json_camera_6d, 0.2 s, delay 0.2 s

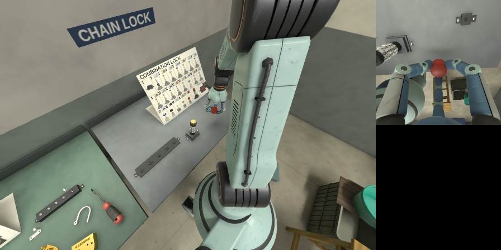R 147 -87 719, 1 58 81, 98 -17 10, 29, tips 0 -21 146, 19 12 146, -20 12 146. Base. Camera 672, 0 -58 -82
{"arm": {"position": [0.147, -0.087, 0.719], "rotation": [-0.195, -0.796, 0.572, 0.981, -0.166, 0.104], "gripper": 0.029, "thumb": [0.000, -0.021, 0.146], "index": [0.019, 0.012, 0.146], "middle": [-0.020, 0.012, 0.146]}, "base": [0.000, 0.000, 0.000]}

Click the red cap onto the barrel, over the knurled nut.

{"arm": {"position": [0.065, -0.063, 0.654], "rotation": [-0.204, -0.796, 0.570, 0.979, -0.168, 0.116], "gripper": 0.014, "thumb": [0.000, -0.002, 0.136], "index": [-0.006, -0.003, 0.131], "middle": [0.005, -0.003, 0.131]}, "base": [0.000, 0.000, 0.000]}
